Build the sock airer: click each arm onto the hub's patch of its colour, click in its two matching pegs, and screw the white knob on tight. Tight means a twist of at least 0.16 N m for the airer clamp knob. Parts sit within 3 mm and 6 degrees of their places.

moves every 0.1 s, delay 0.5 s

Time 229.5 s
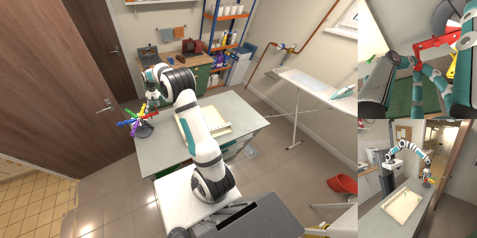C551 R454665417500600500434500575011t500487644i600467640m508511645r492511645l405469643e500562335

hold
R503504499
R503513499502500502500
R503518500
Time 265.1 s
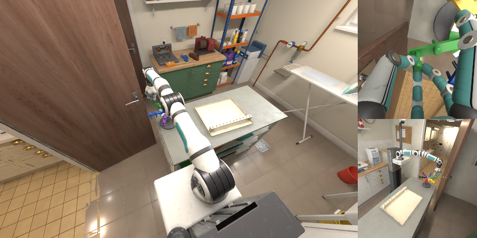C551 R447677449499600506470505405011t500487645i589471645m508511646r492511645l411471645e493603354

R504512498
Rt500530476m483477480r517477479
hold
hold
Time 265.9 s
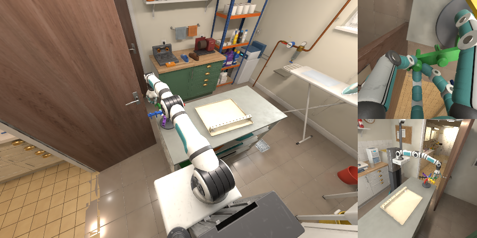C551 R447686450498600507470506405011t500486645i589471645m507511644r492510645l411471645e493607356

R503507498
R503500499t500524483m487482486r514482486
R503499499t500509495m495493496r505494496
R503499498t500499500m500499500r500499500
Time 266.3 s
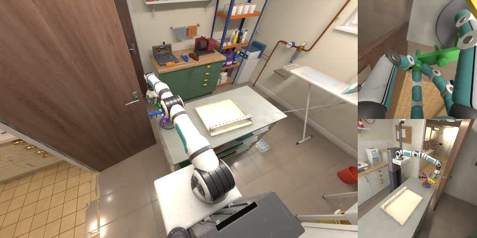C551 R447686450498600507470506405011t500486645i589471645m507511644r491510645l411471645e493607356

R503499498m500500499r500500499
Rt500500499m501500499r500500499
Rt500500499m501500499r500501499
Rt500497500i502499499m502502500r499503500l498500499
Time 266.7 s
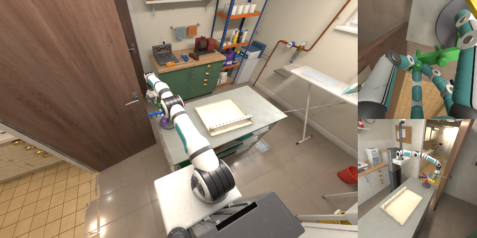C551 R447685449498600506470505405011t500486645i589471645m507511645r491511645l411471645e493607355

Rt500493500i509497495m505506500r497506500l491497495
Rt500492501i516495491m507507502r496508501l487496493
Rt500495501i516495490m505506502r497506501l483494489
Ri514495490r499503501l486495491
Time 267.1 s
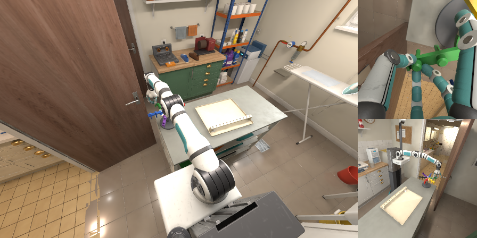C551 R447685449498600506470505405015t500484645i589471645m508513645r489512645l411471645e493606354

R501499498i509497493m503503502l489496492
R501498498i506498495m503504502
Ri503499497l497499497
Rm503504502
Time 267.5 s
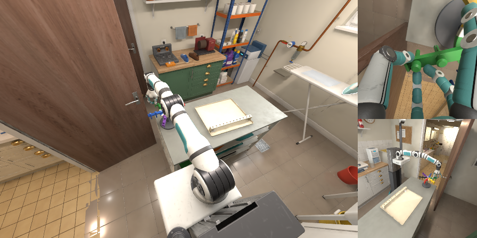C551 R447685449499600506470505405028t500477646i600468639m512517645r486518646l401468640e493606354

R502498499m502503502l498499498
R502497499i503499497l496499497
R502493499
R502488498m500501500l499500499
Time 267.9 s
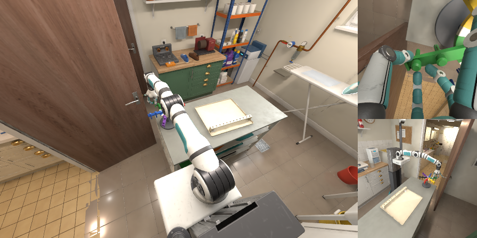C551 R447685448499600506470505405032t500476646i612464630m514519646r486520646l389464631e493606354

R502485498m499499499
R502487499t500501500i501499499m497496499r501499500
R502493499t500504500m496494499r503496500
R502497499499500500500t500504500
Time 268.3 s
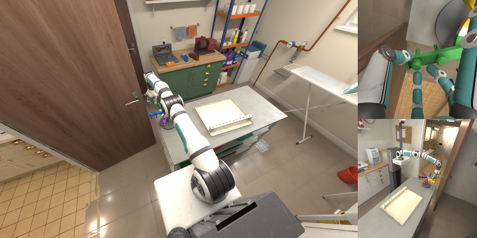C551 R447684448499600506470505405034t500476646i611464631m516521648r486520646l388463630e493606354

Rt500504500m496495499r503496500
R501500500t500504500m497496500r503496500
R501499500499500500500t500504500m497496500r503496500
Rt500504500m497496500r503496500
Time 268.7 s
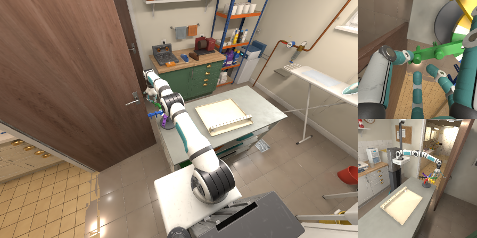C551 R447679449498600506470505405032t500476646i612464630m514520647r486519646l387463629e493603354

Rt500504500m497496500r503496500
R502499499t500504500m497496500r503496500
R502499499499500501500t500505500m497496500r503495500
Rt500505500m496495499r503495499
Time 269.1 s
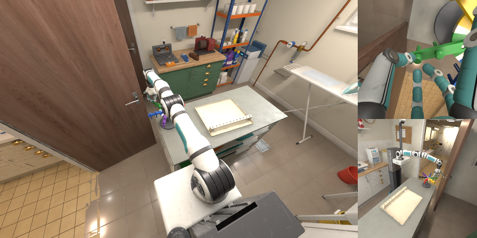C551 R447679449499600505470504405020t500481646i613463629m510514647r490515647l388463629e493606354

Rt500505500m496495500r504495500
Rt500505500m495494501r505494501
Rt500505500
Rt500501500
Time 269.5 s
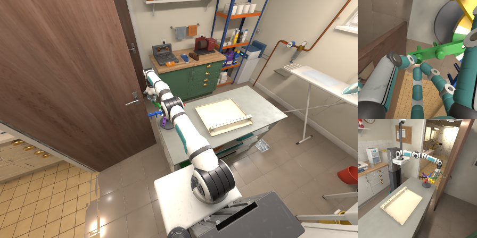C551 R447679449499600504470503405010t500486646i613463629m507510647r493510647l388463629e493610355

R502500498t500510493i499501501m489488493r511488493l502501502
R503504498t500516489i494502505m486484489r514484489l506502505
R503509497t500509495i493503506m490491494r510491494l506502505
R503510497t500503499i494502505m494496497r506496497l506502505
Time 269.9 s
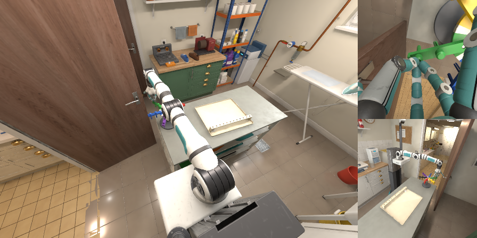C551 R447679449498600503470502405001t500492647i613463629m506506650r493506650l388463629e493614355

R503513498i494502505l506502505
R503513498i494502505m494498497r506497497l506502505
Rt500504497i496501503
R504512499i499500500m494499498l501500501
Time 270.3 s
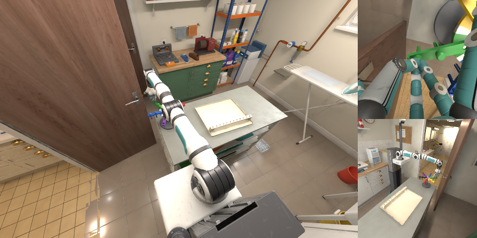C551 R447680449498600503470502405000t500494646i609464632m506503650r494503650l391465632e493615356

Ri503499498r506497497l499500499
R504511500t500504497i501500499l497499498
R504507499l497499497
R503503499i502499498l499499499
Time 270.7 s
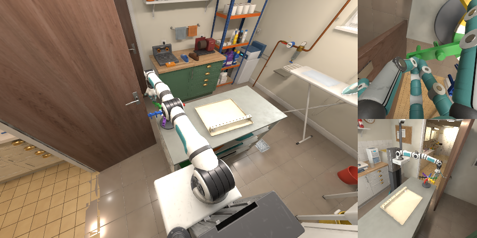C551 R446681450497600504470503405000t500491648i603467638m506501649r494502650l397467638e493612356

R503501499t500504498m495501499l498499499
R503497498t500503498i505498497m496501499r505497498l497499498
R505490498500503499500t500498499i504499497m499505500r502501499
R509484498501507499500t500489500i504499497m502509499r495510500l493498494
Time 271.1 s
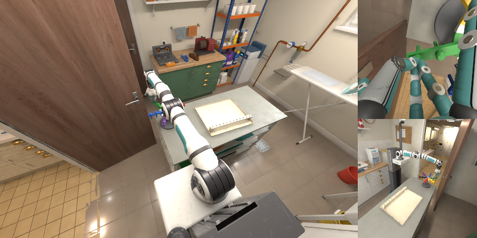C551 R447681450497600503470502405000t500491647i603466637m505501649r493502650l396466637e493612356

R518484497501515499500t500483500i507498494m510521498r491516499
R527489496501523498500i506498494m510520499r491516497l494498495
R534494497501529497500t500492500m512518500r494512497l496499496
R537496497502532497500i506498494m505507499
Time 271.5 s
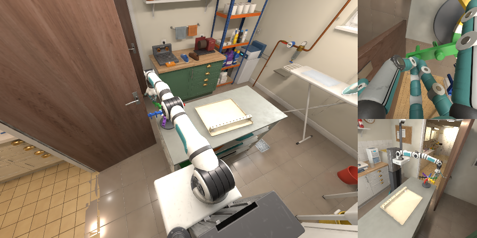C551 R447680448498600503470502405000t500490647i603466638m505502649r493502650l395466636e493610355

R537497497503532498500i507498493r499504500
R537496497503532498500t500501500r500502500l497499497
R537496496504533498500i504499496m500499500
R537497497504533497500i504499496r501500500
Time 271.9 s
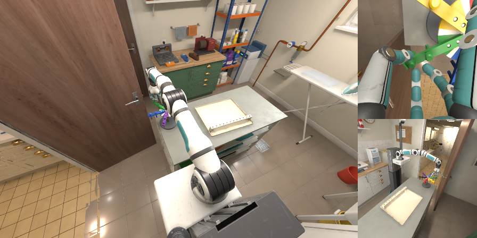C551 R456675448502600504445504416029t500474647i608465634m512518648r486515648l388464630e496597354

R537497497504533498500m500499500
R536497497505533498500t500501500
R537497497506533498500
R536497497506533498500
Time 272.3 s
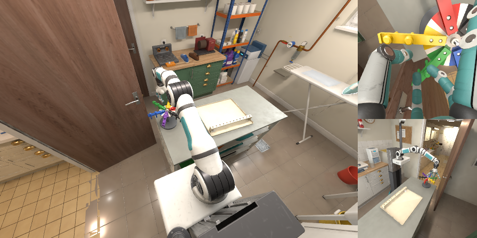C551 R471674447507600506413509452036t500474647i610464632m515522647r484520647l390464632e502585352

R537497497507532499500
R536497497507532499500
R537496496508533499500
R536497497508532499500
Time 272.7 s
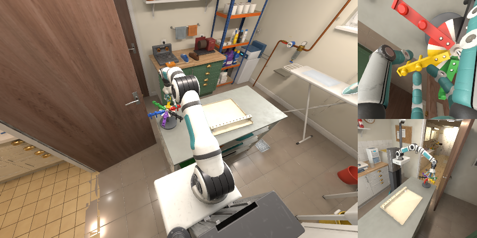C551 R487673446514599508401514501035t500475646i610465632m515521647r485520647l389464631e507577350

R536497497508532499500
R536498497509532499500
R537497497510532499500
R537497496510532500500
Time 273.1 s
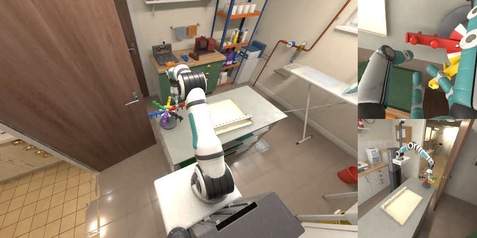C551 R503672445520597510414513550035t500475646i610465632m515521647r485520647l389464631e513572348

R536497497511531500500
R536497497512531500500
R536497497512531500500
R536497496512531500500
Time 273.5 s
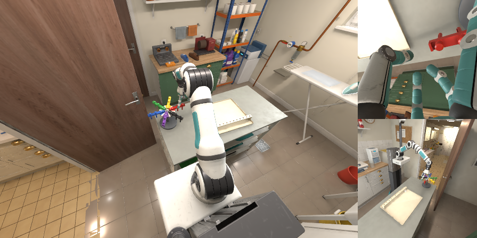C551 R519672444527596511448504585035t500475646i610465632m515521647r485520647l389464631e518568346

R536497497513531500500
R536497497513531501500
R536499497514530501500
R536502496514530501500
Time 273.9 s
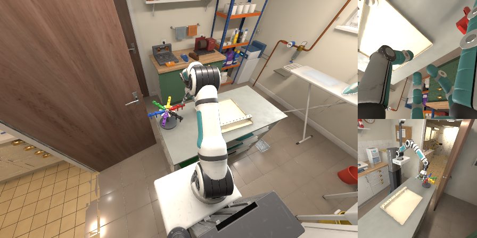C551 R535671443532594514493488599034t500475646i610465632m515521647r485520647l389464631e524565345

R536510496514530501500
R535520497515529501500
R531536497514526501500
R527550497512523501500
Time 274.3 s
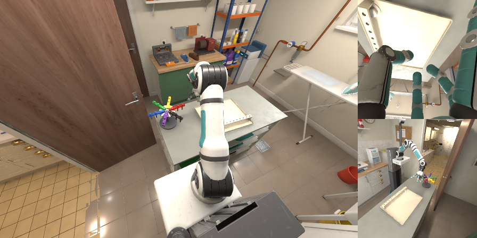C551 R551670442538591515538470587034t500475646i610465632m515521647r485520647l389464631e529563344

R519558498509516500500
R512560498506509500500
R505558498503504500500
R502553498502502500500
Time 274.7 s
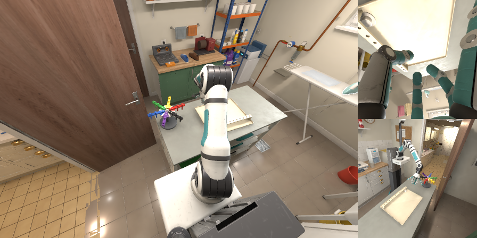C551 R566676441543589516571455554034t500475646i610465632m515521647r485520647l389464631e534564345

R500540499
R500525499
R499512499
hold
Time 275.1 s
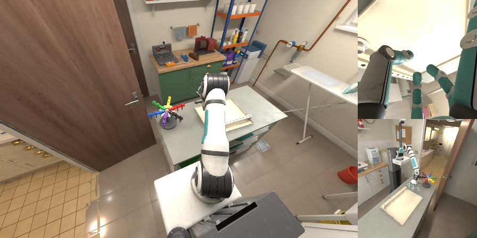C551 R574702441546587516581451533034t500475646i610465632m515521647r485520647l389464631e538577353

hold
hold
hold
hold
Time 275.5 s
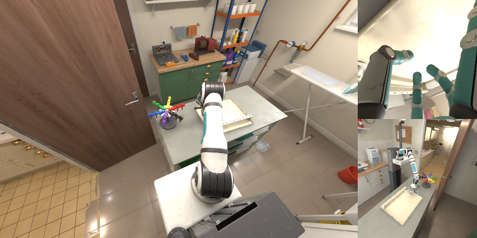C551 R574718441546587517581451531034t500475646i610465632m515521647r485520647l389464631e539590359

R499499499
hold
R499499499
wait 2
R502504495
R505509491
R507511489
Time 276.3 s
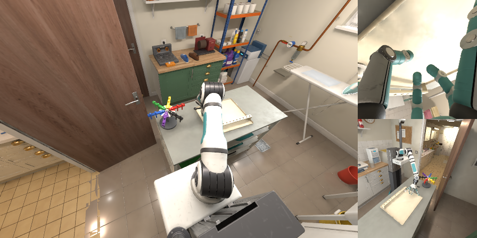C551 R573718441546587517581451531034t500475646i610465632m515521647r485520647l389464631e538590359

R507510491
R505508492
R503505495
R501502502l499499499
R500501510l499499498
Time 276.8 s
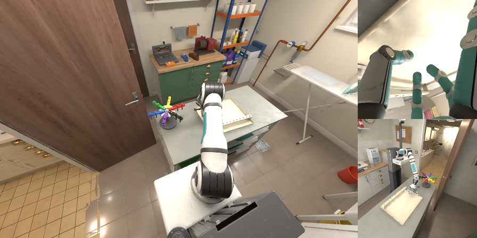C551 R574721439546587517581451531034t500475646i610465632m515521647r485520647l389464631e539591359

R498500517l499499498
R498499521l499499498
R498499523l498498498
R498499523
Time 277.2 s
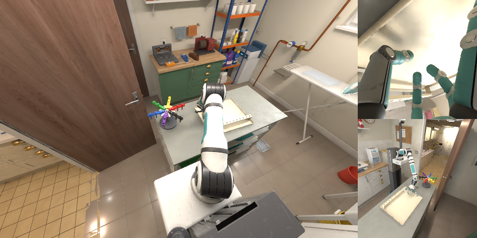C551 R576724436546587517581451532034t500475646i610465632m515521647r485520647l388464630e540592360

R498500522
R499499521l499498498
R499499516
R499499511l500499499
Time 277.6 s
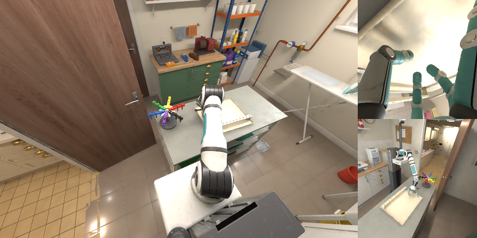C551 R576725443546587516581451532034t500475646i610465632m515521647r485520647l387464629e540597361

R499499506l500500499
Rl501500500
Rl501500500
Rl501500500
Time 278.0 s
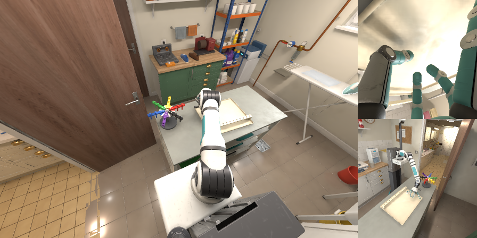C551 R575725453546587516581451532034t500475646i610465632m515521647r485520647l385462627e539606363

Rl499499498
Rl499499497
Rl498498496
Rl497498496
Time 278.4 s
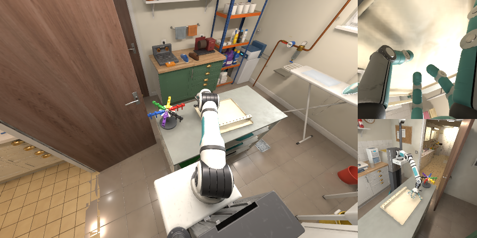C551 R575725456546587516581451532034t500475646i610465632m515521647r485520647l387463629e539610364

Rl497498495
Rl496497494
R500498500l495497493
R498495502l495497492
R495490506l494497492
R493485508l497499497
R495481505l499501499
R498480501l501501501
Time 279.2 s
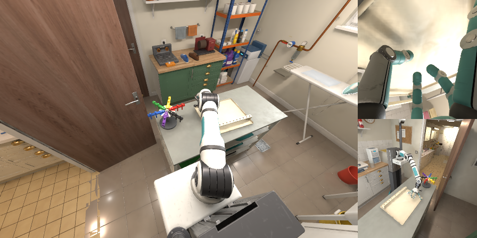C551 R575724456546587516581451532034t500475646i610465632m515521647r485520647l387464629e539610364

R500486499l502501502
Rl499500499
R500499499
hold
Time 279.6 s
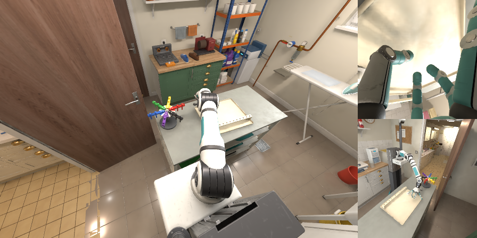C551 R573721459546587517581451531034t500475646i610465632m515521647r485520647l385462627e538609364

Rt500499500l498499498
Rt500492503i501499500m504506503r496506503l501500501
Rt500472507i492502506m516522506r484523506l510503508
Rt500452505i482506512m529540504r471540504l520507514
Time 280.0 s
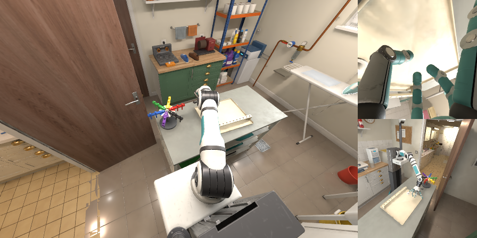C551 R573716459546587517581451531034t500475646i610465632m515521647r485520647l389464631e538605363

Rt500449498i478507513m532545497r467545497l524508514
Rt500460493i482506510m524533494r476533494l518506510
Ri490503505m513518494r487518494
hold
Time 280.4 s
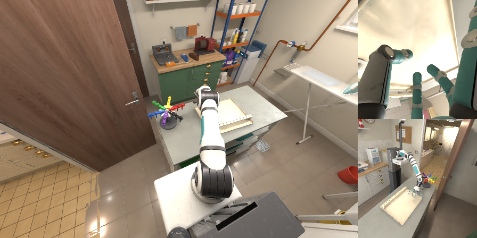C551 R573716459546587517581451531042t500471648i610464632m517523648r483523648l388464630e538605363

Rt500497499
Rt500501500l501500500
R500498499t500511500i496501500m498497500r502497500l504501500
R500496499t500513500i493502500m496494500r504494500l507502500
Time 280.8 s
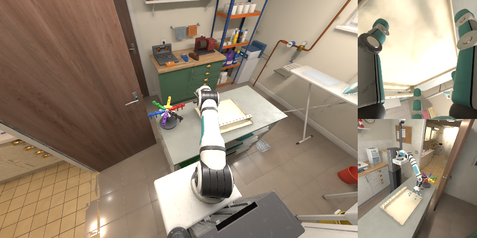C551 R573716459546587517581451531154t500414648i588471646m550569649r450568649l412471646e538605363

R500493499t500511500i491503500m495492500r506492500l509503500
R500492498500499500500t500507499i490503499m494492499r506492499l510503499
R500492496499498500500t500506499i490503499m494492499r506492499l510503499
R501493494498497501500t500505500i490503500m494492500r506492500l510503500
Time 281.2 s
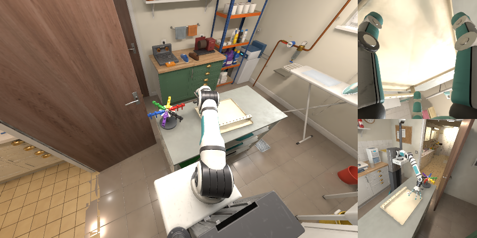C551 R573716459546587517581451531158t500410647i586472647m552573647r447572647l415472647e538605363

R501496492497496502500t500504500i490503500m494491500r507491500l510503500
R501497491496495502500t500505500i490504500m493491500r507491500l510504500
R501499489495494503500t500506500i489504500m493491500r507490500l511504500
R502499489495493503500t500507500i489504500m493491500r507490500l511504500
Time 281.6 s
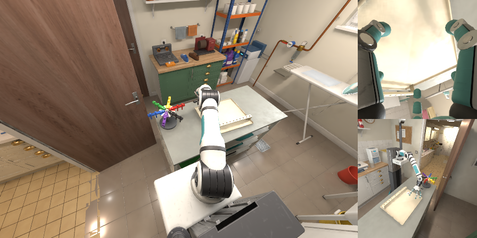C551 R573713459546587517581451532138t500425646i574476647m546563647r455562647l426476647e538604363

R502501488495493503500t500508500i489504500m493491500r507490500l511504500
R502502487495492504500t500508500i489504500m493490500r507490500l511504500
R502501486495492504500t500509500i489504500m493490500r507491500l511504500
R502501486495492504500t500508500i489503500m493490500r507490500l512503500
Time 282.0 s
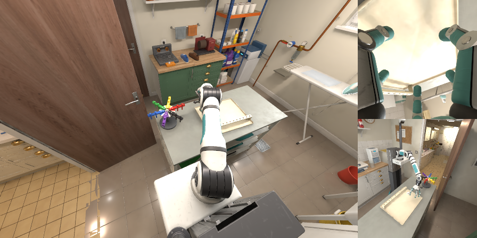C551 R573712456543589516579455540116t500431646i562480647m538552647r462552646l438480647e539600362

R502502486495491504500t500509500i488503500m493490500r507490500l512503500
R503502486495491504500t500510500i488504500m493490500r507490500l512504500
R502503486495491504500t500511500i488504500m493490500r507491500l511504500
R502503486496491504500t500512500i495502500m497495500r503496500l505502500
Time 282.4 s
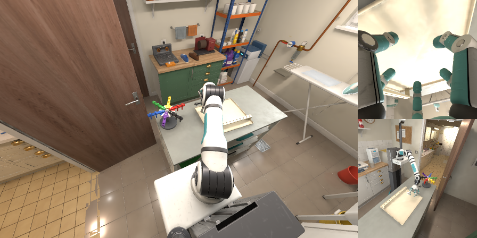C551 R574713451536592513576462553092t500440646i549484647m530542647r470541647l451484647e541596361

R502502486496491504500t500512500i495502500m497495500r503496500l505502500
R502502486496491504500t500511500i497501500
R502503486496491505500t500503499i493502498m496494498r504494498l507502498
R502502486496491505500t500514494i477507489m486481489r514481489l523507489
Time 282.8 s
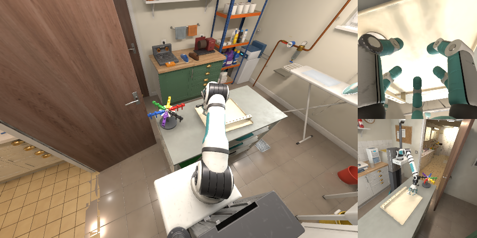C551 R574715445529595511570471565066t500452646i536488647m522530647r478530647l465488647e544592359

R502502486496491504500t500502500i499500500m499500500r500500501l501500500
R502502486496491504500t500501501i505498502m503505502r497505502l495498502
R502503486497491505500t500497502i506498503m504506503r496506503l493498503
R502502487497491505500t500500502i506498502m504505502r496505502l494498502
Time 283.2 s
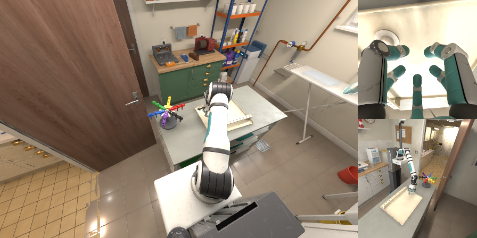C551 R575716440522597508562480576048t500466646i530490647m518525647r482525647l470491647e546590358

R502502487497492504500
R501502487498492504500t500500501
R501502489498493504500
R502501490498494504500
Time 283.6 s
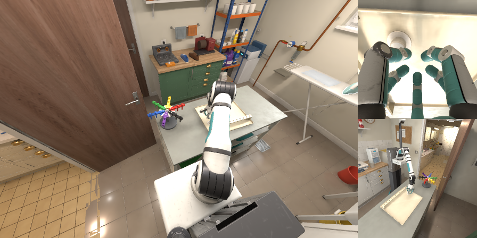C551 R576718434514599505552488585039t500470646i525492645m515521645r485521646l475492645e549588357

R501501491498494503500
R501501492499495503500
R501500493499496502500
R501500494499496502500
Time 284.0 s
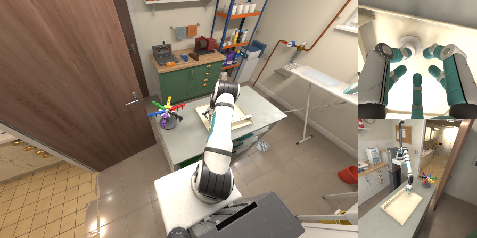C551 R576719429507600503541494591044t500470647i528491646m517524646r482524647l472491646e552587355

R500500495
R500500496500498501500
hold
hold
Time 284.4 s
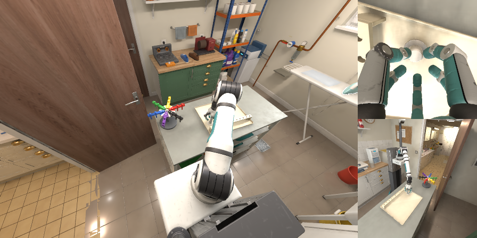C551 R577720425502600501534498594044t500470647i528491646m518524646r482524647l472491646e554586355

R499500498
R499507499
R498515499t500502500i499501500m499499500r501498500l501500500
R498517499t500506500i496502500m497496500r503496500l504501500
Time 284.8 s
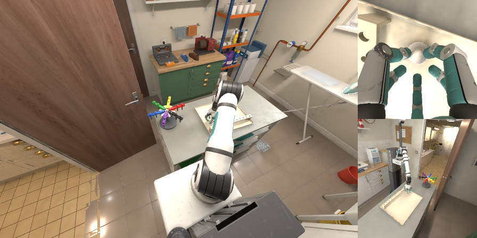C551 R577721424500600500530500595044t500470647i528491646m518524646r482524647l472491646e555586354

R499514499i492503500m495493500
R500508499t500506500i496501500m497496500r504496500l504502500
Rt500506500i495501500m497496500r504495500l505502500
Ri496501500m498497500
Rt500501500m499499500l505501500
